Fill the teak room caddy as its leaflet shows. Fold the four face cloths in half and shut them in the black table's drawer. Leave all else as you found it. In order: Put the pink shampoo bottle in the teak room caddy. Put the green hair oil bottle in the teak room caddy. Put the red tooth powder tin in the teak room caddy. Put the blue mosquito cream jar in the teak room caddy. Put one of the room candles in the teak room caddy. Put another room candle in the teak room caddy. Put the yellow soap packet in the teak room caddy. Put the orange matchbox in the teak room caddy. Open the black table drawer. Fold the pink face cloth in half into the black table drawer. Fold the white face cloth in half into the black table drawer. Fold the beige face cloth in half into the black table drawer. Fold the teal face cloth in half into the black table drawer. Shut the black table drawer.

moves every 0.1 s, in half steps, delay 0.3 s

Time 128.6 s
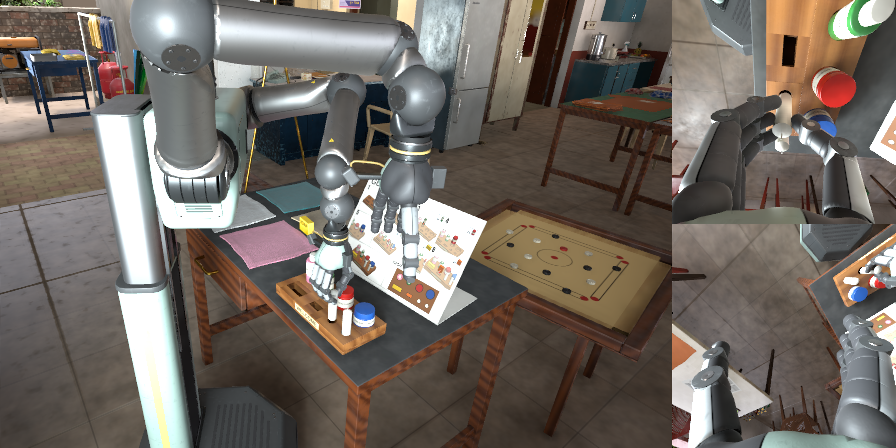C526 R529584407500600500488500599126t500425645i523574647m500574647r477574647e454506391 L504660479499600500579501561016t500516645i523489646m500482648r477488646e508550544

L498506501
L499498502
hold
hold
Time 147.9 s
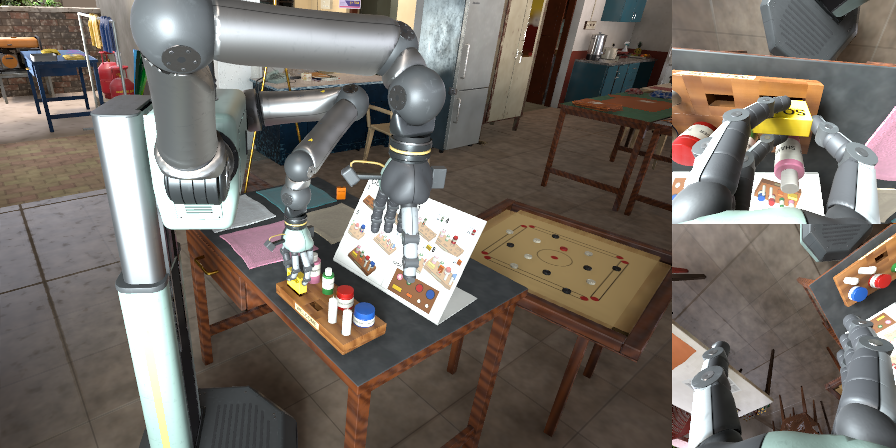C526 R529584407500600500488500599126t500425645i523574647m500574647r477574647e454506391 L479668512500600500440500580062t500538645i523498645m500459647r477500645e512561567

L497508503
L497508503
L498508501
L498508501
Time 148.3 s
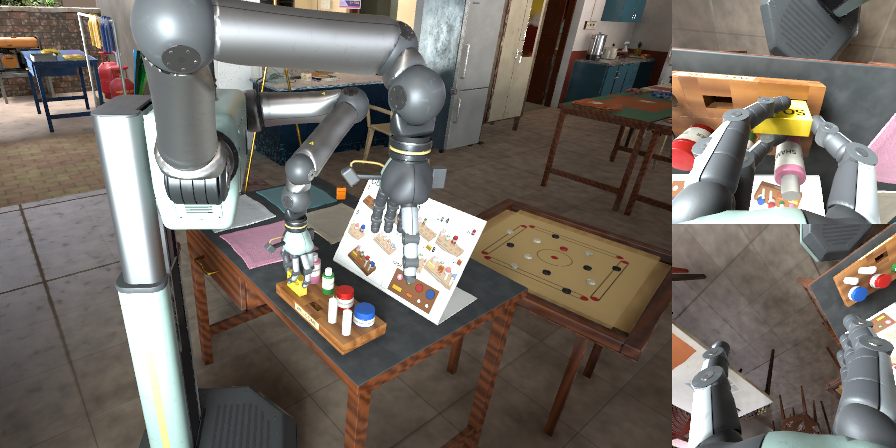C526 R529584407500600500488500599126t500425645i523574647m500574647r477574647e454506391 L479670512500600500440500580062t500538645i523498645m500459647r477500645e513563567

L498506501
L498506501
L499508502
L497508503
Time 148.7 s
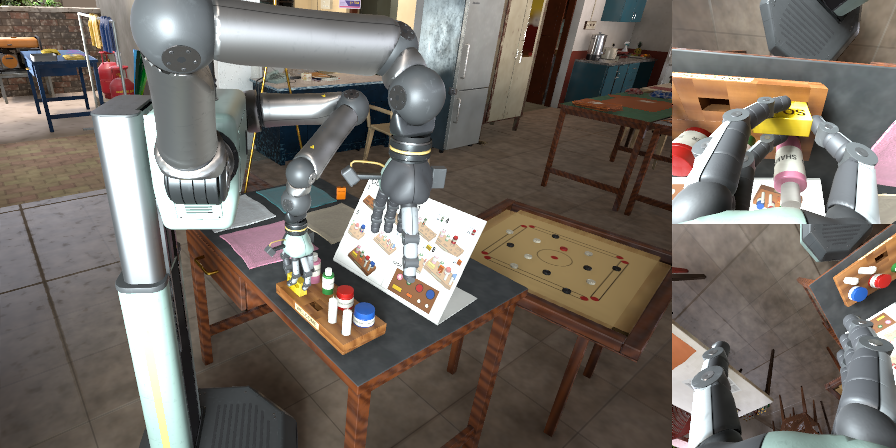C526 R529584407500600500488500599126t500425645i523574647m500574647r477574647e454506391 L479672512500600500440500580062t500538645i523498645m500459647r477500645e513565567

L497508503
L498508501
L498506501
L499498502
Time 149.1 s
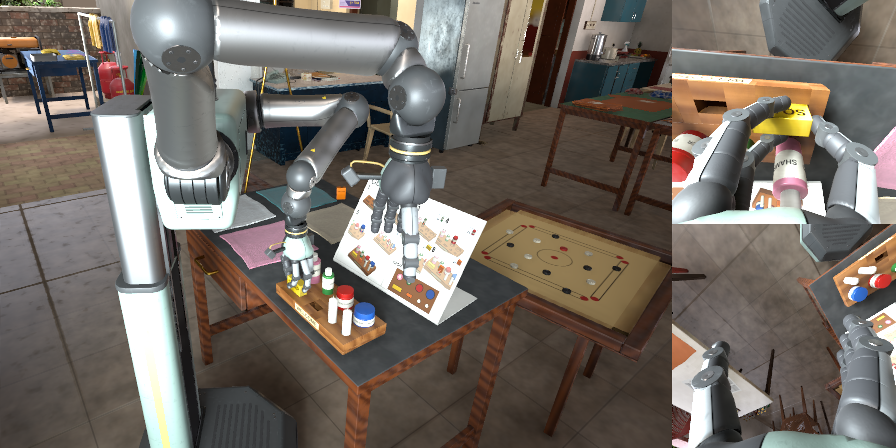C526 R529584407500600500488500599126t500425645i523574647m500574647r477574647e454506391 L479673512500600500440500580062t500538645i523498645m500459647r477500645e513566567

hold
L498498501
hold
hold
